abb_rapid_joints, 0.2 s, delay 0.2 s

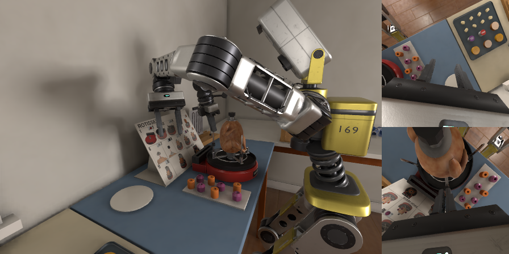R joints 123 -6 -116 75 -45 90 15, 390 35 225, -16 -21 -96, -79 61 -1, 4. L joints 132 49 -123 90 -66 115 -5, 394 344 289, -32 25 -91, 62 78 0, 48. Torso joints 382. Base. Camera 63 768 435, 51 -83 -24, -86 -51 -3
T_ROB_R: MoveAbsJ [123.3,-5.6,-116.0,75.5,-45.3,89.5,14.8], vmax, fine, tool0;
T_ROB_R: g_MoveTo 4.5;
T_ROB_L: MoveAbsJ [131.9,49.2,-122.8,90.5,-66.1,115.1,-5.1], vmax, fine, tool0;
T_ROB_L: g_MoveTo 48.0;
Set_torso [381.6];
Set_base [0.0,0.0,0.0];

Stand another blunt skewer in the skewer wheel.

T_ROB_R: MoveAbsJ [121.9,-5.7,-116.8,76.6,-46.4,87.4,15.5], vmax, fine, tool0;
T_ROB_R: g_MoveTo 0.0;
Set_base [0.1,0.0,0.0];
